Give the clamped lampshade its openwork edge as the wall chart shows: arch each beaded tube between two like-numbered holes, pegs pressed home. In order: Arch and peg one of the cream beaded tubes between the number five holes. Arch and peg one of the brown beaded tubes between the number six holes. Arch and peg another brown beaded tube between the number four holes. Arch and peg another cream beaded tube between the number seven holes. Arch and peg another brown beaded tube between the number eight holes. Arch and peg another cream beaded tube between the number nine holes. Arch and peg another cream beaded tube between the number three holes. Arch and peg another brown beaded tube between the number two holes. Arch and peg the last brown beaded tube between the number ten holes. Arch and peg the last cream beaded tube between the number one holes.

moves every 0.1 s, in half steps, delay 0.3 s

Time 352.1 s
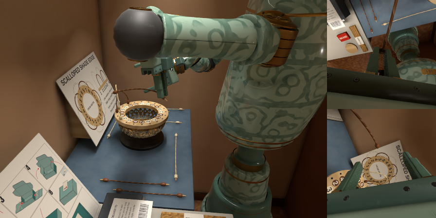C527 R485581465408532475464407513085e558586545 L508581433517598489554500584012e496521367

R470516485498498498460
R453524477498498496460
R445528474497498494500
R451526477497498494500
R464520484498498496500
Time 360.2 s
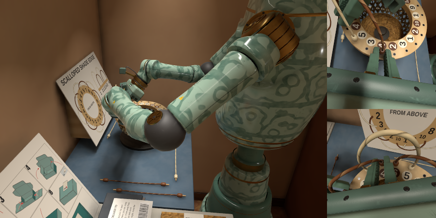C527 R460622483438574473461500592012e559593530 L480623470516570570598500478012e509573371

hold
R502502498
R502506500
R500508500
R500508500
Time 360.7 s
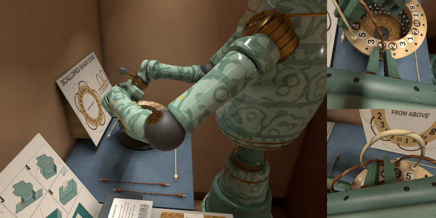C527 R460622483438574474461499592012e559593529 L480623470516570570598500478012e509573371

R500508500
hold
hold
hold
R500506500 L502506498
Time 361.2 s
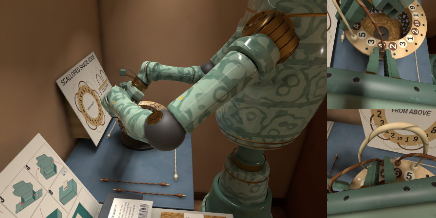C527 R460624483438574474461499592012e560593529 L480623470516570570598500478012e509573371

R500510502 L502512498
R500514502 L500514500
R500516502 L500514500
R500514502 L500514500
R500516502 L500516500
R500514502502500498500
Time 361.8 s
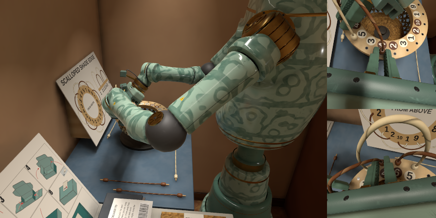C527 R460625483437573474461499592012e560593529 L480624470516570570598500478012e509574371

hold
R500506502 L500504500
R500500502 L500500500
hold
hold
